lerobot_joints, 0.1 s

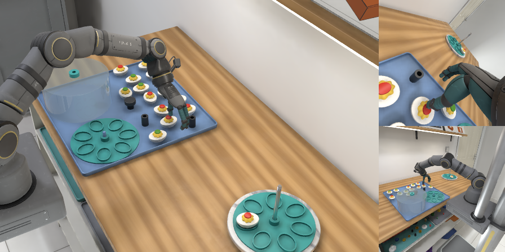R joints -35 59 -28 64 -13 69 109, 576 70 55, 1 0 -100, 9 -100 0, 61, tips 12 2 105, 20 76 106, 6 75 106. Torso joints 588. Base. Camera 29 -991 1021, 37 67 -64, 88 -48 0
{"j1.pos": -35.0, "j2.pos": 59.4, "j3.pos": -28.3, "j4.pos": 63.6, "j5.pos": -12.7, "j6.pos": 69.4, "j7.pos": 108.5, "grip.pos": 75, "thumb_x.pos": 12.2, "thumb_y.pos": 2.4, "thumb_z.pos": 104.8, "index_x.pos": 19.6, "index_y.pos": 76.1, "index_z.pos": 105.7, "middle_x.pos": 5.7, "middle_y.pos": 75.0, "middle_z.pos": 105.5, "t1.pos": 588.2, "forward.pos": 0.0, "left.pos": 0.0, "turn_left.pos": 0.0}

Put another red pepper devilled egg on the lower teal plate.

{"j1.pos": -41.9, "j2.pos": 52.5, "j3.pos": -30.0, "j4.pos": 75.6, "j5.pos": -16.4, "j6.pos": 58.6, "j7.pos": 111.3, "grip.pos": 67, "thumb_x.pos": 12.2, "thumb_y.pos": 5.1, "thumb_z.pos": 104.8, "index_x.pos": 19.6, "index_y.pos": 73.3, "index_z.pos": 105.7, "middle_x.pos": 5.7, "middle_y.pos": 70.6, "middle_z.pos": 105.5, "t1.pos": 588.2, "forward.pos": 0.2, "left.pos": -0.1, "turn_left.pos": 0.0}
